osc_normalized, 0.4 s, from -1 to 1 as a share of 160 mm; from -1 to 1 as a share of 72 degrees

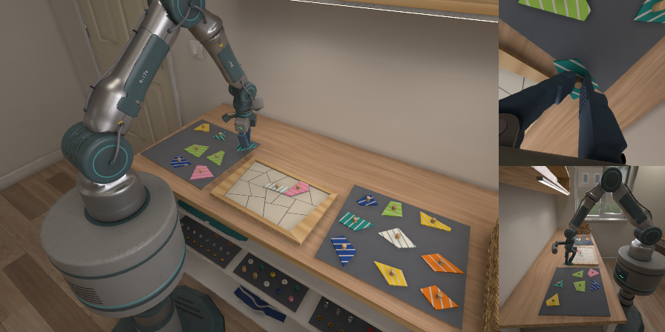R 565 -164 908, 16 3 -99, 98 14 17, 12. Base. Camera -365 -561 1580, 73 30 -62, 38 -93 -1

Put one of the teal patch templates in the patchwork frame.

[-0.111, -0.118, 0.001, 0.000, -0.001, 0.403, 0.80, 0.000, 0.000, 0.000]
